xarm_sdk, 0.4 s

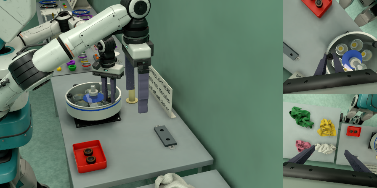R 462 -423 404, 0 0 -100, 0 100 0, 128. L 473 93 120, 0 0 -100, -82 57 0, 25. Camera 246 -1251 866, 24 85 -47, 96 -27 0
right.set_servo_cartesian([461.8, -423.1, 403.5, 180.0, 0.1, 180.0])
right.set_gripper_position(850)
left.set_servo_cartesian([472.7, 92.8, 119.9, -179.8, 0.1, -124.9])
left.set_gripper_position(164)

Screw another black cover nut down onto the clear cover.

right.set_servo_cartesian([462.0, -423.1, 403.5, 180.0, 0.1, 180.0])
left.set_servo_cartesian([473.7, 93.2, 119.9, -179.8, 0.0, -175.7])
left.set_gripper_position(98)
